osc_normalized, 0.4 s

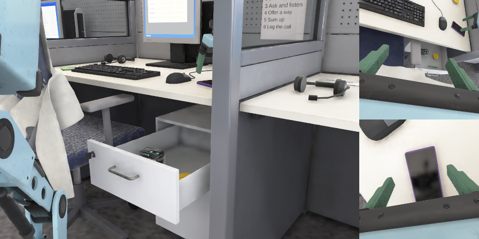R 370 -641 384, 34 15 -93, 42 -91 0, 101. L 417 -40 609, 33 -70 -64, -77 -59 25, 110. Camera -755 -415 530, 96 -9 -28, -10 -100 -1

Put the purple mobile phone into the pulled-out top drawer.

[-0.001, -0.026, -0.026, -0.011, 0.010, -0.018, -0.82, 0.000, 0.000, 0.000, 0.000, 0.000, 0.000, -1.00]
